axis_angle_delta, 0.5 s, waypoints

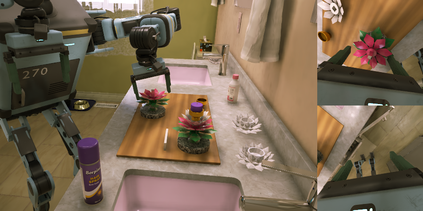R 470 -167 221, 0 0 -100, 0 -100 0, 110. L 475 219 93, 2 22 -98, -57 -80 -19, 108. Base. Camera 1077 -404 426, -62 67 -41, 73 68 2

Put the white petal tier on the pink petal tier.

right position: -0.1 0.1 0.1; rotation: -0.72 -0.63 -0.29 0.1
left position: 2.2 1.2 5.1; rotation: -0.78 -0.16 0.60 0.7; gripper: 8.8
base: 0.0 0.0 0.0
